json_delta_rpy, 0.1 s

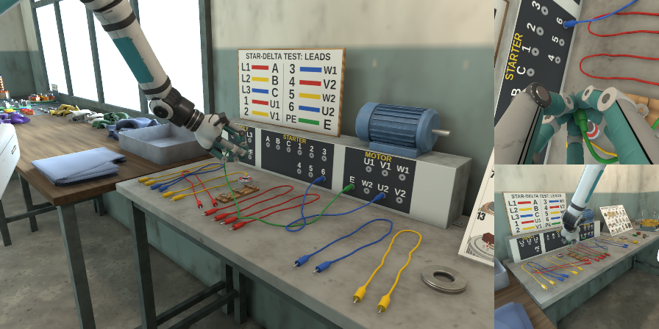R 700 239 122, 79 -21 -58, -45 46 -77, 8, tips 0 -9 141, 10 -4 145, 10 9 143, -10 10 143, -10 -3 145. Camera 290 -667 403, 40 86 -31, 91 -42 -1

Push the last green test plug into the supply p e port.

{"arm": {"position": {"x": 7.1, "y": 26.6, "z": -5.4}, "rotation": {"roll": -3.4, "pitch": -1.5, "yaw": 7.7}, "grip": 0.04}}
